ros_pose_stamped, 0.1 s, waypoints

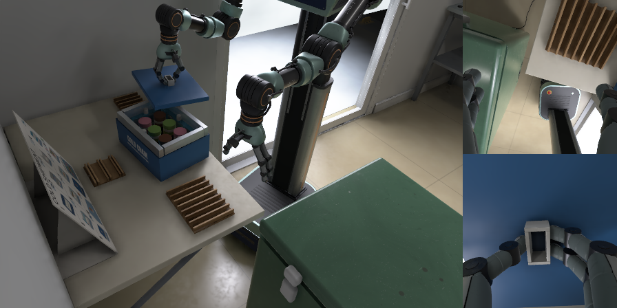R 487 -272 1065, 6 -1 -100, 93 -36 6, 19, tips 0 -20 145, 12 16 146, -12 16 146. L 657 238 1086, 0 0 -100, 0 -100 0, 126, tips 0 75 145, 12 -74 147, -12 -74 147. Base. Camera 1313 683 1806, -60 -46 -66, -65 76 7
right_pose: {position: {x: 0.4868, y: -0.2718, z: 1.0646}, orientation: {x: 0.826, y: 0.564, z: 0.023, w: 0.020}}
right_gripper: {position: 0.0188}
right_thumb: {thumb_x: 0.0000, thumb_y: -0.0200, thumb_z: 0.1451}
right_index: {index_x: 0.0115, index_y: 0.0160, index_z: 0.1463}
right_middle: {middle_x: -0.0115, middle_y: 0.0159, middle_z: 0.1465}
left_pose: {position: {x: 0.6572, y: 0.2382, z: 1.0857}, orientation: {x: -1.000, y: 0.000, z: 0.001, w: 0.001}}
left_gripper: {position: 0.1261}
left_thumb: {thumb_x: 0.0000, thumb_y: 0.0751, thumb_z: 0.1454}
left_index: {index_x: 0.0115, index_y: -0.0741, index_z: 0.1465}
left_middle: {middle_x: -0.0115, middle_y: -0.0741, middle_z: 0.1465}
base: {forward: 0.0000, left: 0.0000, turn_left: 0.000}

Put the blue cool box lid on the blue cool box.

right_pose: {position: {x: 0.5702, y: -0.2121, z: 1.0689}, orientation: {x: 0.803, y: 0.595, z: 0.025, w: 0.021}}
right_gripper: {position: 0.0051}
right_thumb: {thumb_x: 0.0000, thumb_y: 0.0081, thumb_z: 0.1311}
right_index: {index_x: 0.0115, index_y: -0.0058, index_z: 0.1368}
right_middle: {middle_x: -0.0115, middle_y: -0.0076, middle_z: 0.1360}
left_pose: {position: {x: 0.6562, y: 0.2375, z: 1.0864}, orientation: {x: -1.000, y: 0.000, z: 0.001, w: 0.000}}
base: {forward: 0.0003, left: -0.0001, turn_left: 0.000}
